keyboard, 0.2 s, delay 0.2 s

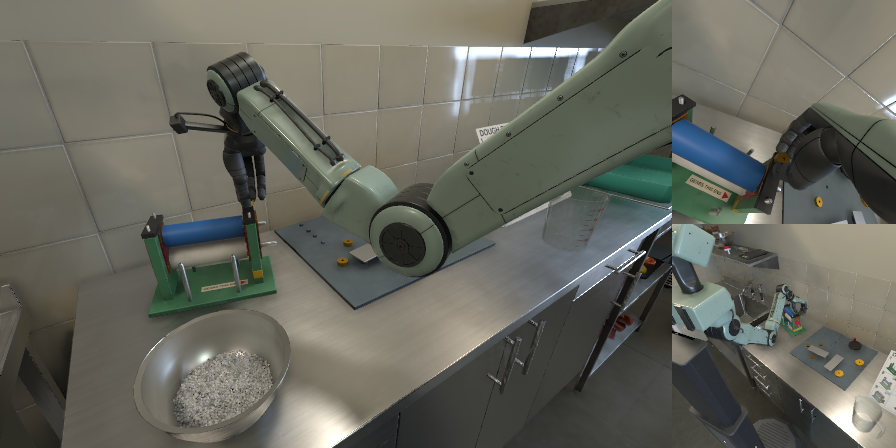R -199 257 647, 0 100 -1, -24 1 97, 16, tips 18 39 148, 27 73 149, 5 75 149, -16 70 146. Base. Camera 448, -1 45 89, 100 2 0

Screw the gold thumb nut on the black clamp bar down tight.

> w1 e17 x15 thumb 2 -1 1
